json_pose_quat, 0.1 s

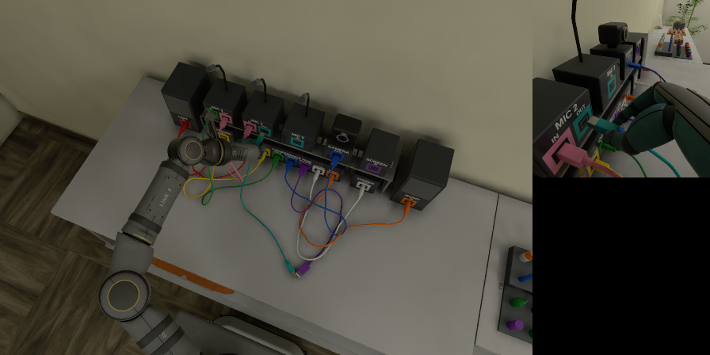R 606 149 149, 70 0 -72, 0 -100 0, 3, tips 15 28 104, 14 49 105, 5 38 53. Base. Camera 162 -66 1000, 39 17 -91, 38 -93 -1
{"arm": {"position": [0.606, 0.149, 0.149], "rotation": [0.001, -0.927, 0.002, -0.376], "gripper": 0.003, "thumb": [0.015, 0.028, 0.104], "index": [0.014, 0.049, 0.105], "middle": [0.005, 0.038, 0.053]}, "base": [0.000, 0.000, 0.000]}

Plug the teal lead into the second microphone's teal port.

{"arm": {"position": [0.607, 0.150, 0.149], "rotation": [0.000, -0.932, 0.001, -0.363], "gripper": 0.000, "thumb": [0.015, 0.040, 0.100], "index": [0.016, 0.037, 0.101]}}
